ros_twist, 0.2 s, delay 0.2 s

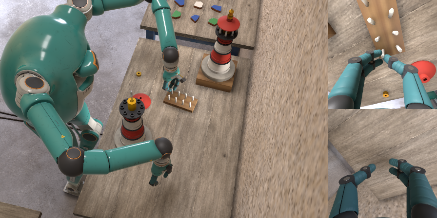R 530 -307 133, 0 0 -100, 37 93 0, 30, tips 0 -24 145, 12 23 146, -12 23 147. L 467 201 57, 7 3 -100, -50 -86 -6, 1, tips 0 11 146, 12 -9 147, -12 -6 146. Base. Camera 633 -941 1504, -10 57 -82, 97 23 4

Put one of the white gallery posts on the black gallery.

right_twist: {linear: {x: 0.000, y: 0.000, z: 0.000}, angular: {x: 0.00, y: 0.00, z: 0.00}}
right_gripper: {position: 0.029}
right_thumb: {thumb_x: 0.000, thumb_y: 0.000, thumb_z: 0.000}
right_index: {index_x: 0.000, index_y: 0.000, index_z: 0.000}
right_middle: {middle_x: 0.000, middle_y: 0.000, middle_z: 0.000}
left_twist: {linear: {x: -0.005, y: -0.021, z: 0.139}, angular: {x: 0.02, y: 0.01, z: 0.09}}
left_gripper: {position: 0.000}
left_thumb: {thumb_x: 0.000, thumb_y: 0.000, thumb_z: 0.000}
left_index: {index_x: 0.000, index_y: 0.000, index_z: 0.000}
left_middle: {middle_x: 0.000, middle_y: 0.000, middle_z: 0.000}
cmd_vel: {linear: {x: 0.000, y: 0.000}, angular: {z: 0.00}}
